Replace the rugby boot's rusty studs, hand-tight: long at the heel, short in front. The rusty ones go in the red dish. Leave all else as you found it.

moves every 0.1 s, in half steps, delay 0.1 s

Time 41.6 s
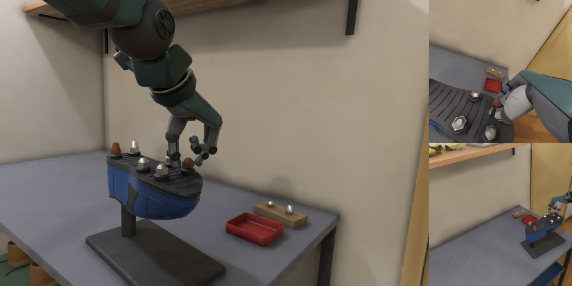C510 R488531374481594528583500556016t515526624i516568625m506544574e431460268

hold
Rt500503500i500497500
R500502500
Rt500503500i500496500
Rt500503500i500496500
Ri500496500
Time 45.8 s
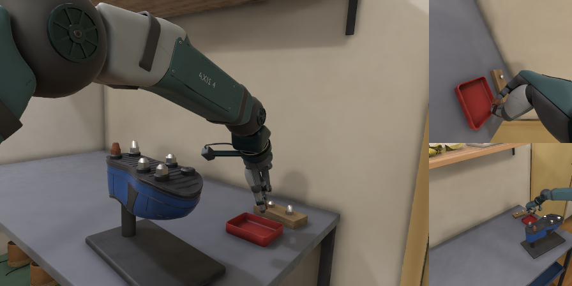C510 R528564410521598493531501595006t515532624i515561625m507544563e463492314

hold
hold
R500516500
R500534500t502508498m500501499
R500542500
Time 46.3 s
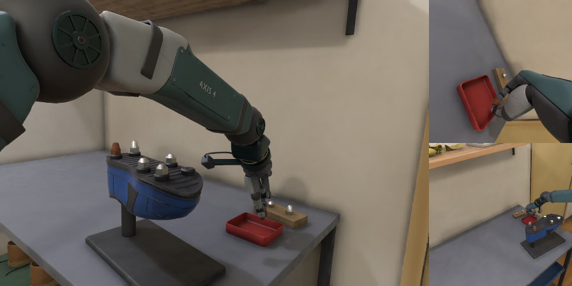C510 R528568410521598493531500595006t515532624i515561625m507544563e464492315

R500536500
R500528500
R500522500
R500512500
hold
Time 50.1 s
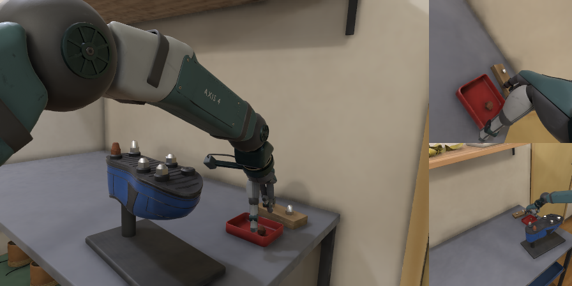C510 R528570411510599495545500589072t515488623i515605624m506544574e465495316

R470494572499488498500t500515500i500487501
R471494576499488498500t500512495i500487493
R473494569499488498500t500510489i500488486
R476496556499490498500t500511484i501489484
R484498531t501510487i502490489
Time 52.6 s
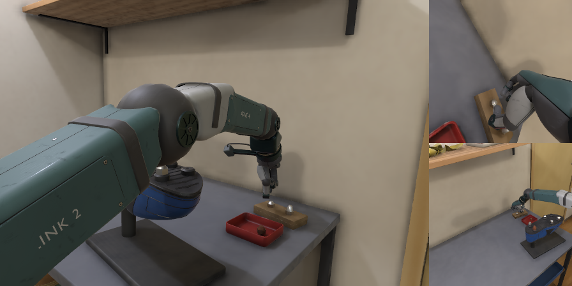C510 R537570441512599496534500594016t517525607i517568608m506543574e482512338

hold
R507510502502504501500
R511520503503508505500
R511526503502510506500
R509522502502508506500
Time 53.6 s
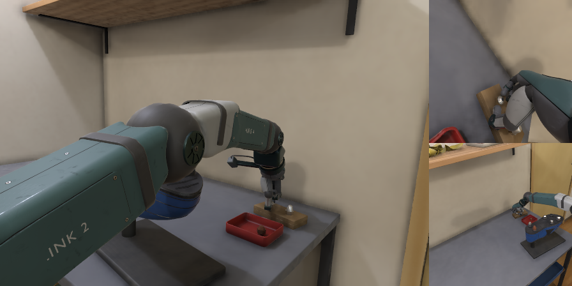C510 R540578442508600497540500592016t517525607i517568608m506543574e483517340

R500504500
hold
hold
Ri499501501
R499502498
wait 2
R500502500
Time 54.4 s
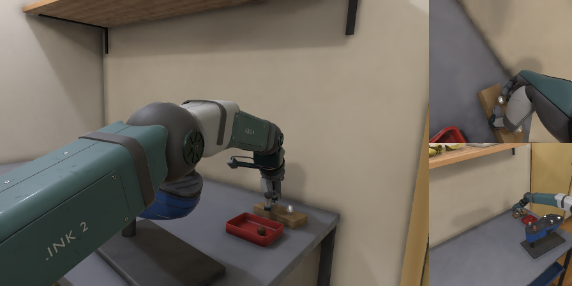C510 R540578442508600497540500592016t517525607i517569608m506543574e483517339

hold
Rt501505500i501496501
hold
Ri501495500
Ri500495500
Rt500501500i500495500
Rt500502500i500495500
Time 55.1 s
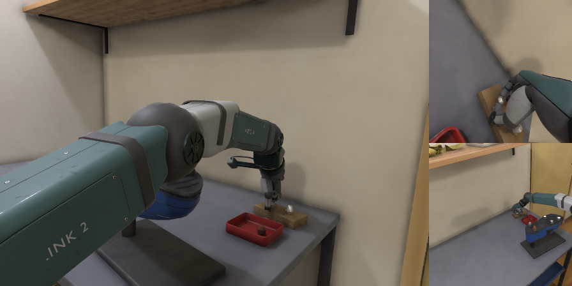C510 R540578442508600497540500592008t518530607i518563608m506543574e483517340

Rt500501500i500499500
Rt500501499i500499499m500500499
Rt500503498i500497498m500500497
hold
Rt501503499i501495499m500500497
Rm500500497
Rt500503499m500500497
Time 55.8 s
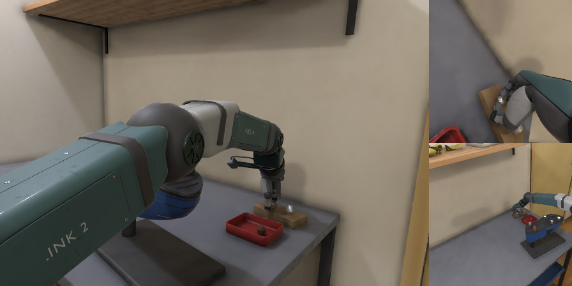C510 R540578442508600497540500592006t518531606i518561607m506543571e483517340

Rm500500497
hold
Rm500500497
hold
Rm500500497
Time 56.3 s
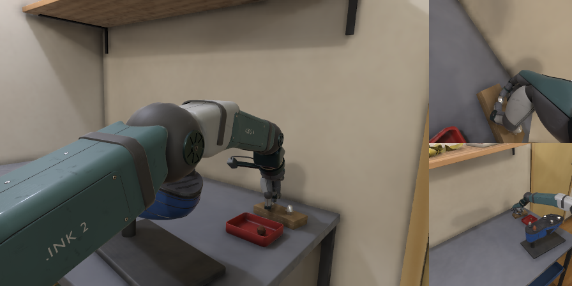C510 R540578442508600497540500592006t518532606i518561608m506543566e483517340

hold
R500498500
R500494500m500501499
R502488499
R502482499
R499478498
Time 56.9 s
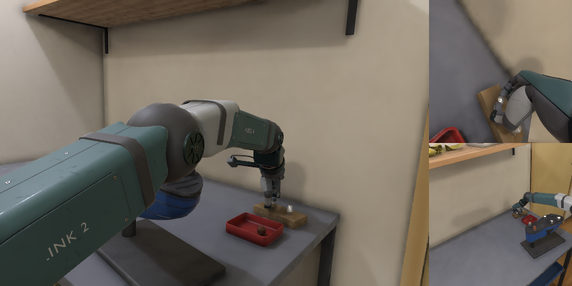C510 R540577442508600497540500592006t518532606i518561608m506544563e483517340

R500476500
R500484500
hold
R500500500
hold
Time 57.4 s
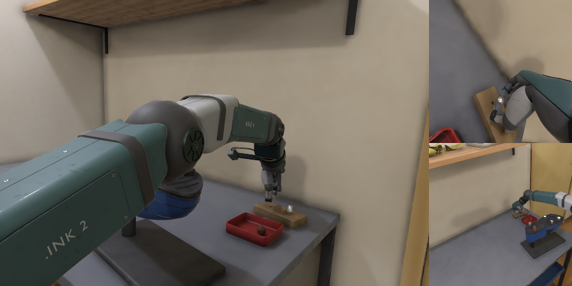C510 R540573442508600497540500592006t518532606i518561608m506544563e483516339

R497496497
R486486479
R470472458
R454456438
R443450426
R437446420500498500500
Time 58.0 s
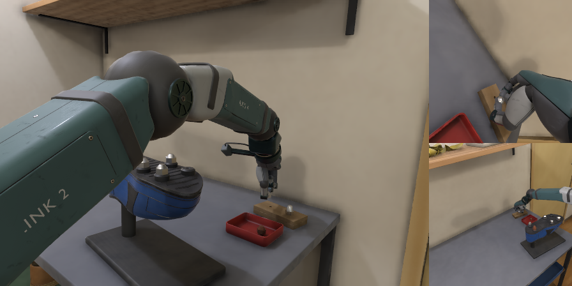C510 R533566433508600497540499592006t518532606i518561608m506544563e477493329

R436446416
R436444414498498501500
R436444414
R434444416496498501500
R434444416496496501500
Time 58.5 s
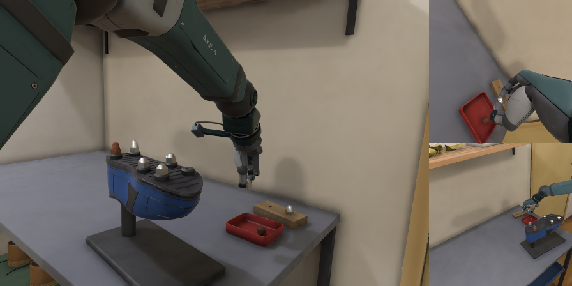C510 R518553413508600498538498592006t518532606i518561608m506544563e466474312

R434444416
R436444416498496501500
R436444416t500502499i501495497m500501500
R437444418499496502500
R441450425
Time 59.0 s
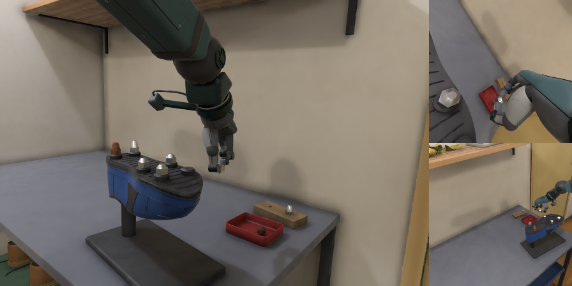C510 R501539391509600498535499594006t518532606i518561608m506545563e452462288

R448460435498496501500
R460478451496496501500
R472494466
R485502483
hold
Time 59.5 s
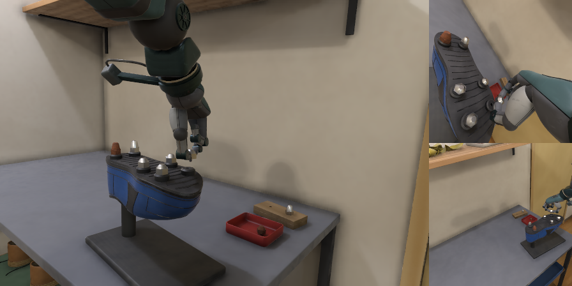C510 R490531375508600498532499595007t518532607i518561608m506545563e443460270

hold
R500500500500500500500
R500500500
hold
R502504501
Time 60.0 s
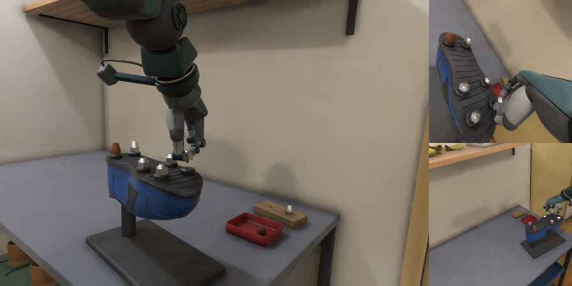C510 R489531375508600498532500595007t518532607i518561608m506545563e443460269

R502508501
R500510500
R500510500
R500508500
R500508500
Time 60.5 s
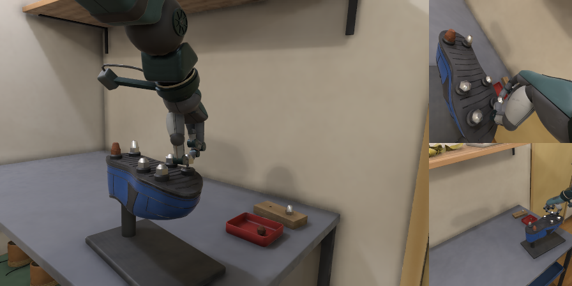C510 R489533375508600498532500595007t518532607i518561608m506545563e443460269

R500508500
R500506500
hold
hold
R500502500506520513500
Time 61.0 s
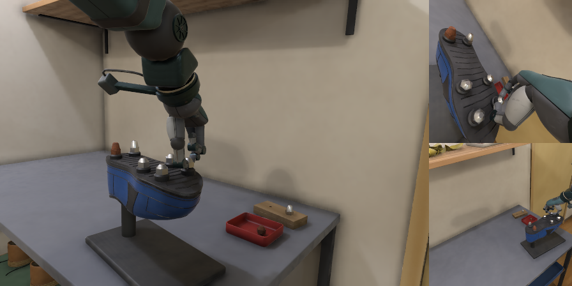C510 R489534375508600498532500595007t518531607i518561608m506545563e443460270

R501502498511540526500
R501502498517550533500
R501504498521552532500
R501502498525552531500
R501502498526548528500
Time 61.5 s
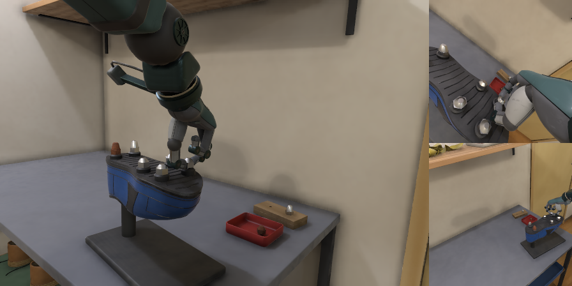C510 R488534375486598512564499577007t518532607i518561608m506545563e442460268

R501500498518532520500
R501498498
R500496500
R500494500
hold
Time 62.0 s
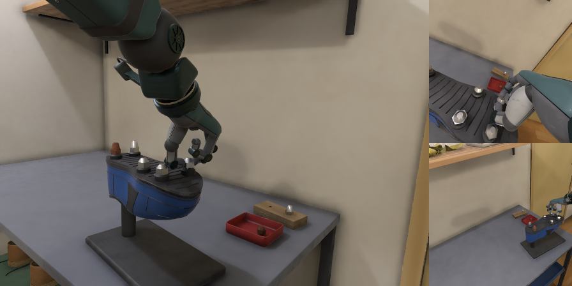C510 R488534375479594525577500564007t517532607i518561608m506545563e441460266

R502496499502500499500
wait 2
Ri501496498
R499496498t500501499i500499499
Rt500499500i500501500
Rt500497500i500503500
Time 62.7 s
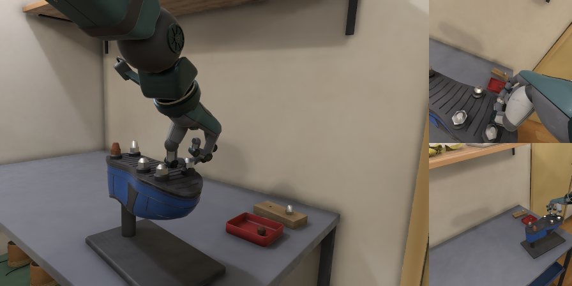C510 R488534375479594526577500564007t517531607i519561608m506545563e441460265

Rt500494501i500505499
Rt500494500i499507500m500499505
Rm500500506
Rt499497499m500500506
R499498498i499500500m500500506
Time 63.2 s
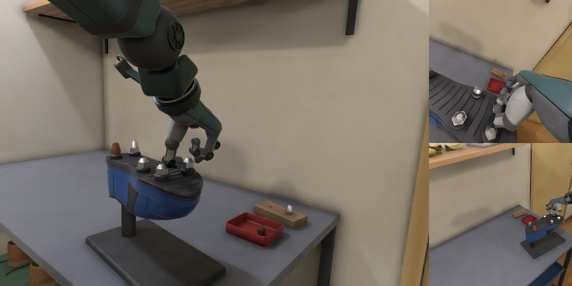C510 R488533376479594526577500564015t518527607i518568608m506544567e441460265

R499488498498498499500t499497500m500499505
R500474500495492495500t500496501
R499460502486474485500t500499501
R497458505477460477500t500501500m500500501
R497472505483470484500
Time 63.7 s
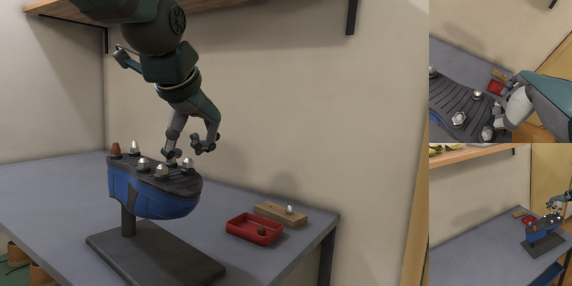C510 R488529375482596520572499570018t517524607i517569608m506544573e441460265

R499488502494488493500
hold
hold
hold
Rt501498504i499504505
Rt501488513i498515514
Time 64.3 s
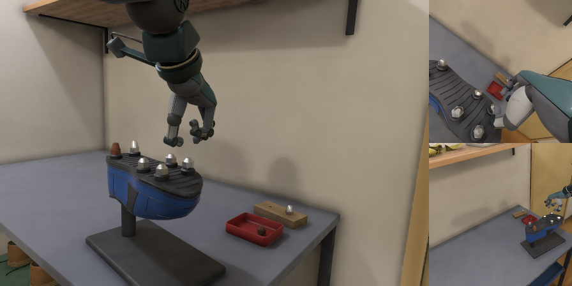C510 R488525376487599510562500579017t517525606i517569608m506544574e442460266

Rt500475517i498528516
Rt499468511i500530508
hold
Rt498489500i501508499
Rt498495499
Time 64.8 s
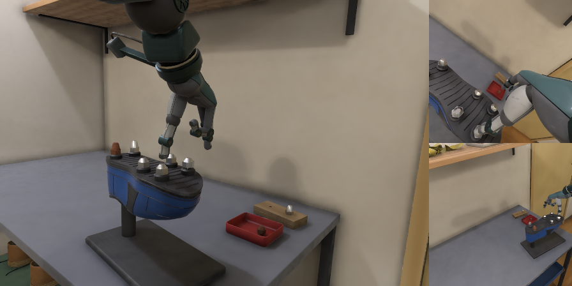C510 R488525376487599510562500579066t517493624i515603624m506544574e442460266

hold
hold
R497500503486474485500t500513502i500490502
R495498505472446472500t500514502i499488502
R494498508466432468500t500513501i499487501
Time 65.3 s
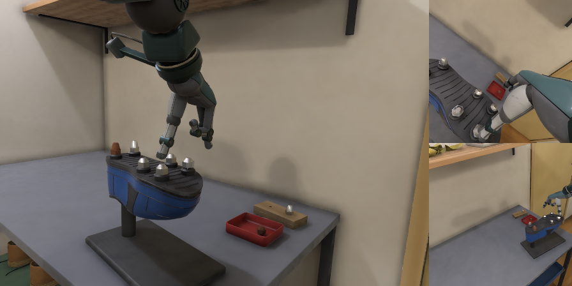C510 R488525375490599506556500583068t515490623i516603625m506544574e442460267

R493498506467430469500i500489500
R490500503469428471500i500490500
R490502503469428471500t500503498i500490500
R490500503470426473500t500508499i500489499
R490500501470426475500t500510500i500489500
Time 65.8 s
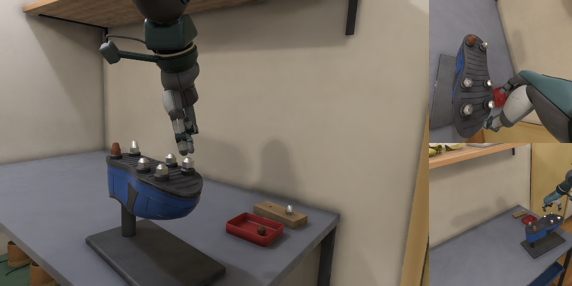C510 R487525376523595482499519598044t515505625i515583626m506544574e446460275

R489502499473424476500t500511500i500488500
R491502496475424478500t500511500i500495500
R493502496476424480500t500510500i500494500
R495502495474424482500t500509500
R494500493475424484500t500501499i500494499m500500499
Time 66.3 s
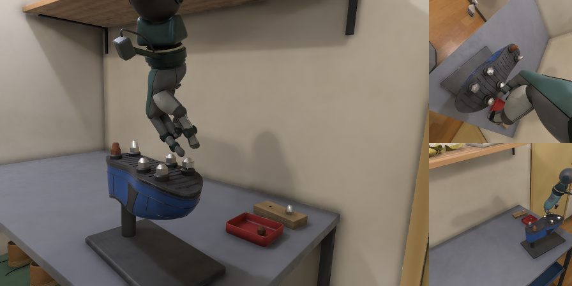C510 R486524375555583488446546570022t515521624i515570625m506544574e447460280

R496500493477424485500t500503500i500499500m500499500
R498500492480424487500i500497499
R500500492478424489500t501507499i501494499m500500498
R501500489479426491500t500501500i500499500m500501500
R502500491480426493500t499500500i500503501
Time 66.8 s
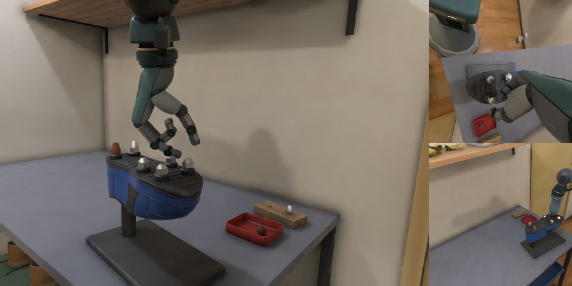C510 R486524375565575515424564512012t515527624i515563625m506543573e447461283

R504498491481426497500t499499501
R506496492481428499500m500500501
R508496492484428500500
R509498494486434502500
R505506497490458503500
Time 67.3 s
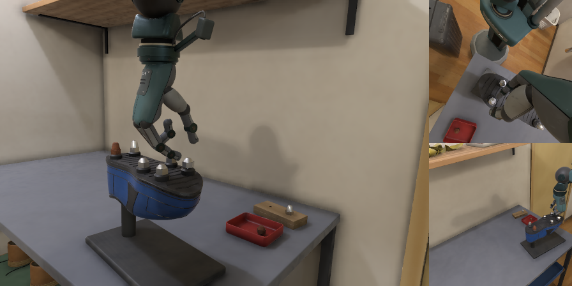C510 R486524373548578541438563453013t515527625i516566626m506544574e448461284

R502514499496484501500
R500518500
R500516500
R500514500
R500510500
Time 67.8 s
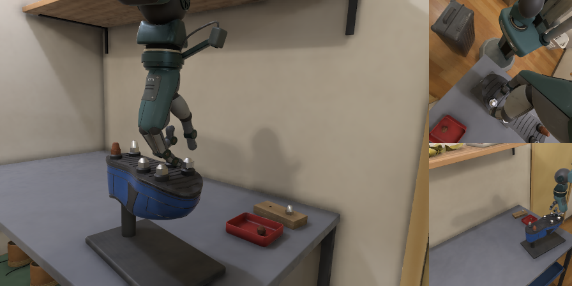C510 R487527373539580546448560440013t515527625i516566626m506544574e449461285

hold
R500502500
hold
hold
R502502499t500507500i500494500
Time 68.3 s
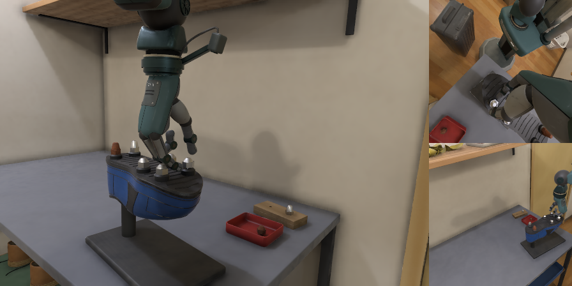C510 R486528373539580546448560440013t515527625i516566626m506544574e449461285

R502504499
Rt500507500i500494500
R501500502500506500500t501506498i501495498
R495500505500542500500t501507498i501493498m500500498
R492502510500582500500t501508498i501493498m500500497
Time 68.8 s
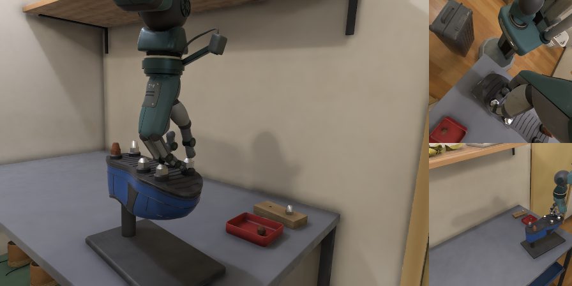C510 R487529373542580544445560442003t515534625i516560625m506544574e449461286

R493502514500604500500m500500497
R496502518500608500500m500500498
R501502518500612500500m500500498
R503502518500614500500
R509502518500616500500
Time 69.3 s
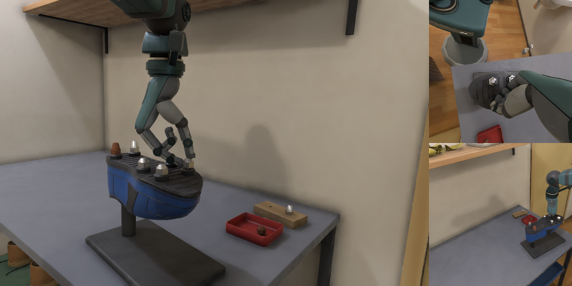C510 R486529375560580492421560511000t514536624i516558625m507544570e451464294

R512502515500618500500m500500499
R516504512500620500500
R519504509500622500500m500500498
R520504505500624500500
R523502500500624500500t502505498m500500498
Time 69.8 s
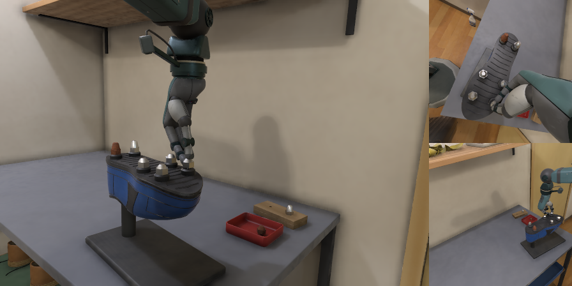C510 R487529377522580444471560574000t514536624i516557625m507544569e456467303

R522502496500624500500
R520502490500624500500m500500498
R517502487502624499500m500500499
R514502484500622500500
R511502480500620500500m500500501
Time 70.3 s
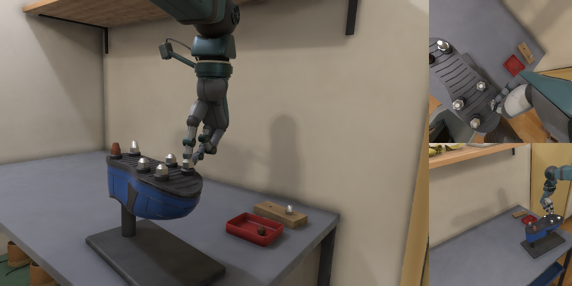C510 R490529377459580456554560559000t515537624i516558625m507544566e459467301

R507504480500620500500
R503502479500618500500m500500502
R498502478500616500500
R493502481500612500500
R491502482500610500500
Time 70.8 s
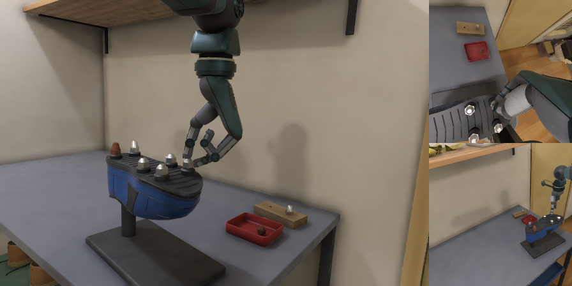C510 R491529374442580515578560482000t515537624i516558625m507544568e455463292

R488504485498608501500
R484504488498606501500
R483502492498606501500
R482502494500604500500
R483504498500602500500
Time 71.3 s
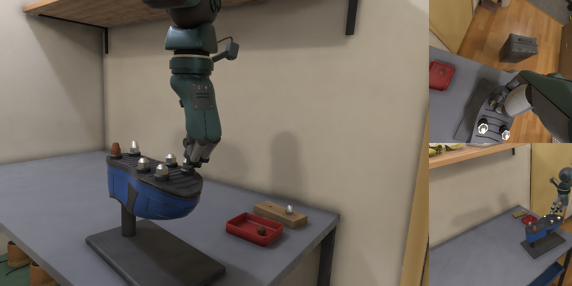C510 R489529373478580556529560426000t515537623i516558625m507544568e450461284

R484502500500596500500
R488502503498562501500
hold
hold
R501504502500500500500
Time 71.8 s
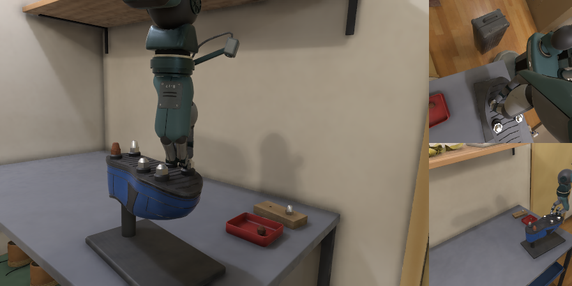C510 R488529373511580559485560421000t516537623i516558625m507544568e449461283

hold
hold
R501500502t500503500i500496499
R501498502500492500500t500501500i500499500
R506498500500460500500t500499500i500501500
R512498499500424500500t500496500i500503500
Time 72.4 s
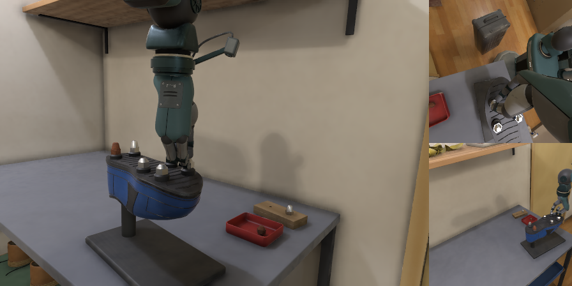C510 R488529373509580560489560421000t516537624i516559625m507544568e449461283

R516500500500404500500t500494500i500505500
R518500504500400500500t500493500i500506500m500500502
R516500506500400500500i499505500m500499503
R513500509500398500500t499496500m500499504
R511500511500396500500
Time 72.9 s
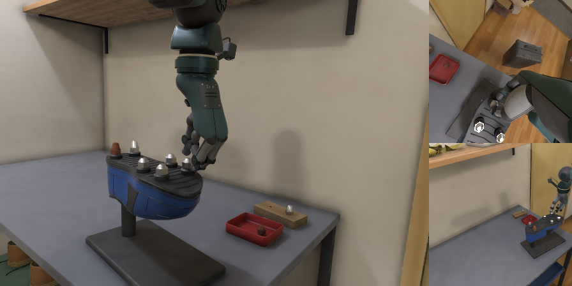C510 R490529373461580545552560439010t515529624i516565625m507544571e451461285

R510500514500396500500t500499501m499500502
R507500517502394499500
R503500518502392499500m500500501
R499500519500388500500
R494500518500386500500
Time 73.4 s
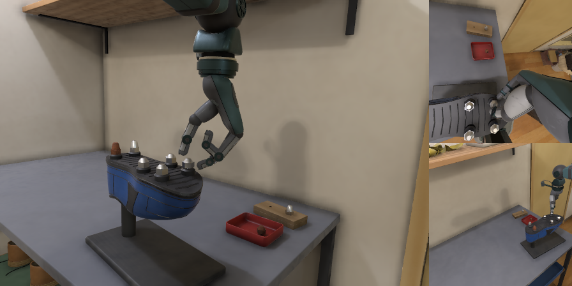C510 R491528375441580487578560516012t515528625i515566625m506543574e457465295

R490500517500386500500
R487500514502384499500
R487500512500382500500
R484500509500382500500
R481500505500380500500
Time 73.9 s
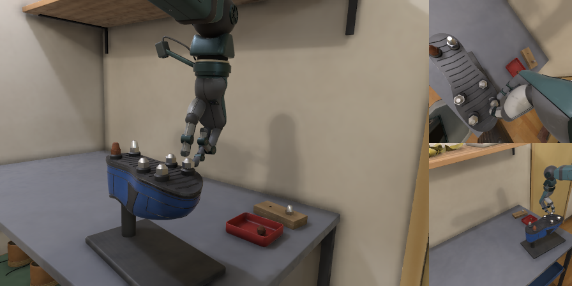C510 R489528377481580443525560576012t515528625i515566625m507543574e458468303

R480500501500380500500
R481500497500380500500
R481500493500380500500
R484500488500382500500
R488500485500384500500
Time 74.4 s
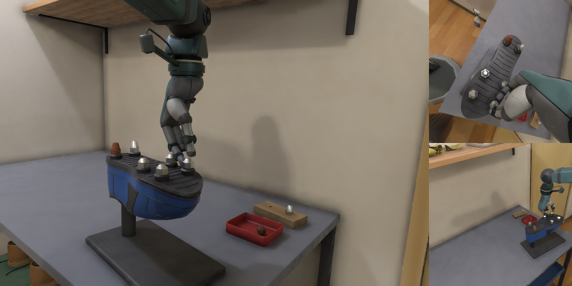C510 R487528377537580453451560563011t515528625i515564625m507543574e455467302

R490500484500386500500
R493498481498388501500
R497500482498390501500
R502500483500392500500
R506500484500394500500
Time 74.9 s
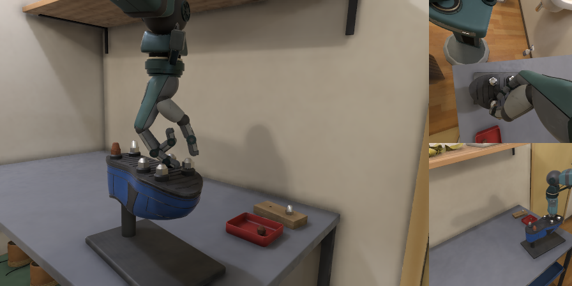C510 R486529375560580506421560492012t515528625i515566625m507543574e451463294

R508500485500402500500
R504500493500438500500
R501500498500476500500
hold
hold
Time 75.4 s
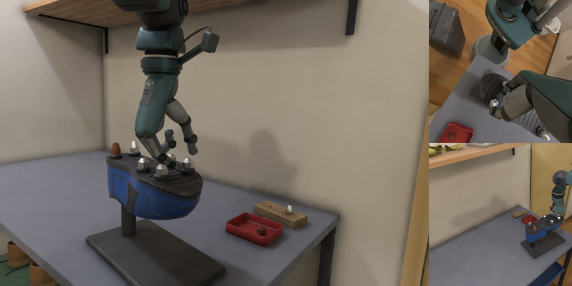C510 R486528374547580538438561451011t515528625i515565625m507543574e449462287

R501504498498500501500t500506500i501496501
R501506498
R502504499t500506500i501495500
R501500502500506500500t500505498i500494498
R498500507500542500500t501507498i501493498m500500498
R497502511500580500500t501508498i501493498m500500497
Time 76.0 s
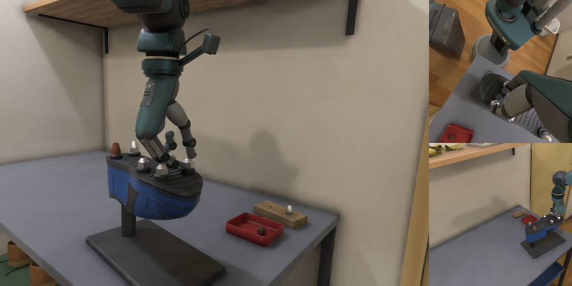C510 R487529373548580536437560451004t515533625i516560625m507543574e449462288

R496502516500602500500
R498502517500606500500m500500498
R503502518500610500500
R507502519502612499500
R510502516502616499500
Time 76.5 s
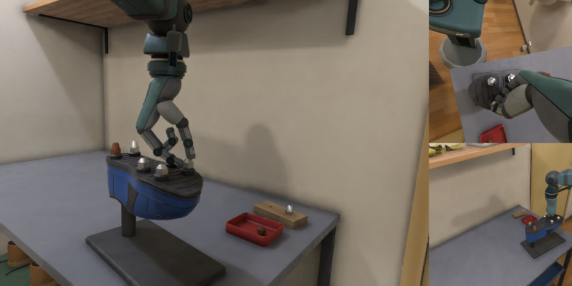C510 R486529375559580488422560515000t515535624i516558625m507543571e452464296

R514502513500616500500t501505498
R517502510500618500500m500500499
R520502507500618500500
R521502503502618499500
R522502498500620500500
